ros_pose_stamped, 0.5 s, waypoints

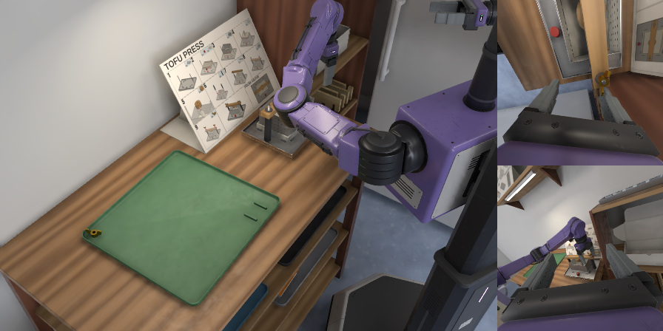R 404 -209 378, 60 80 -7, 78 -60 -18, 94. L 571 48 152, 0 1 -100, 100 5 0, 76. Base. Camera -496 880 1055, 63 -34 -70, -47 -88 0
right_pose: {position: {x: 0.4044, y: -0.2093, z: 0.3779}, orientation: {x: -0.680, y: -0.269, z: -0.580, w: 0.359}}
right_gripper: {position: 0.0940}
left_pose: {position: {x: 0.5708, y: 0.0483, z: 0.1522}, orientation: {x: -0.688, y: -0.725, z: -0.001, w: 0.003}}
left_gripper: {position: 0.0759}
base: {forward: 0.0000, left: 0.0000, turn_left: 0.000}

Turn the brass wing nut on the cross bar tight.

right_pose: {position: {x: 0.4032, y: -0.2079, z: 0.3780}, orientation: {x: -0.680, y: -0.269, z: -0.580, w: 0.358}}
left_pose: {position: {x: 0.5456, y: 0.0864, z: 0.1522}, orientation: {x: -0.693, y: -0.721, z: 0.000, w: 0.000}}
left_gripper: {position: 0.0756}
base: {forward: 0.0005, left: 0.0000, turn_left: 0.001}
